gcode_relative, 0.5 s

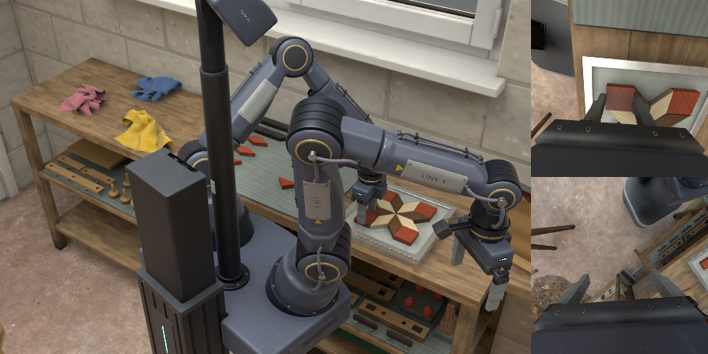R 180 -473 301, -1 0 -100, 44 90 0, 110. L 435 -24 45, 0 0 -100, 98 21 0, 49. Base. Camera -657 -836 1174, 53 60 -60, 73 -68 -3

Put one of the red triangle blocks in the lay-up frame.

T2 G91 G1 X-0.5 Y-0.2 Z1.5 A0.2 B-0.1 C-0.1 S63.5
